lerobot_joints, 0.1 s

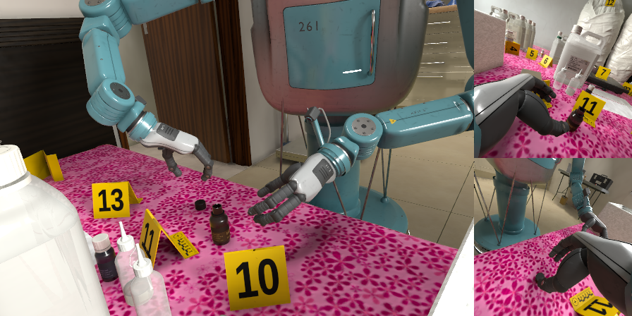R joints 90 63 -109 96 123 -57 -79, 391 -278 96, -34 -4 -94, -11 99 0, 50, tips 15 14 124, 21 79 125, 4 80 125. L joints 36 20 -69 96 -32 -29 130, 481 -90 89, 11 -86 -50, -99 -13 0, 58, tips 15 -10 124, 21 -83 125, 4 -83 125. Torso joints 81. Camera 948 65 363, -86 -36 -35, -35 93 -9
{"right_j1.pos": 90.2, "right_j2.pos": 62.8, "right_j3.pos": -109.4, "right_j4.pos": 96.5, "right_j5.pos": 123.5, "right_j6.pos": -56.9, "right_j7.pos": -78.5, "right_grip.pos": 52, "right_thumb_x.pos": 15.3, "right_thumb_y.pos": 14.0, "right_thumb_z.pos": 124.0, "right_index_x.pos": 21.4, "right_index_y.pos": 78.9, "right_index_z.pos": 125.2, "right_middle_x.pos": 4.1, "right_middle_y.pos": 79.5, "right_middle_z.pos": 125.4, "left_j1.pos": 36.0, "left_j2.pos": 19.6, "left_j3.pos": -68.7, "left_j4.pos": 95.7, "left_j5.pos": -31.8, "left_j6.pos": -28.5, "left_j7.pos": 129.7, "left_grip.pos": 60, "left_thumb_x.pos": 15.0, "left_thumb_y.pos": -10.2, "left_thumb_z.pos": 124.3, "left_index_x.pos": 21.0, "left_index_y.pos": -83.3, "left_index_z.pos": 125.4, "left_middle_x.pos": 4.2, "left_middle_y.pos": -83.2, "left_middle_z.pos": 124.9, "t1.pos": 81.2}

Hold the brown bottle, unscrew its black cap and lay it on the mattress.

{"right_j1.pos": 92.6, "right_j2.pos": 69.3, "right_j3.pos": -108.8, "right_j4.pos": 104.8, "right_j5.pos": 119.4, "right_j6.pos": -53.6, "right_j7.pos": -77.8, "right_grip.pos": 53, "right_thumb_x.pos": 15.4, "right_thumb_y.pos": 14.1, "right_thumb_z.pos": 124.0, "right_index_x.pos": 21.4, "right_index_y.pos": 79.0, "right_index_z.pos": 125.2, "right_middle_x.pos": 3.4, "right_middle_y.pos": 79.5, "right_middle_z.pos": 125.4, "left_j1.pos": 37.3, "left_j2.pos": 24.4, "left_j3.pos": -69.5, "left_j4.pos": 102.5, "left_j5.pos": -27.8, "left_j6.pos": -31.2, "left_j7.pos": 128.3, "left_grip.pos": 61, "left_thumb_x.pos": 15.1, "left_thumb_y.pos": -9.2, "left_thumb_z.pos": 124.3, "left_index_x.pos": 20.9, "left_index_y.pos": -82.7, "left_index_z.pos": 125.3, "left_middle_x.pos": 4.2, "left_middle_y.pos": -84.2, "left_middle_z.pos": 124.8, "t1.pos": 81.2}
